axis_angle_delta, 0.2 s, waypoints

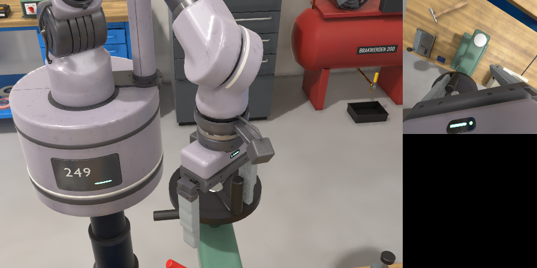R 469 253 1393, 0 1 -100, 64 -77 -1, 110. Camera 945 172 1883, -81 9 -58, 12 99 -1

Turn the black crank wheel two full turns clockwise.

position: 0.7 -2.1 -0.3; rotation: -0.98 -0.13 0.16 0.6
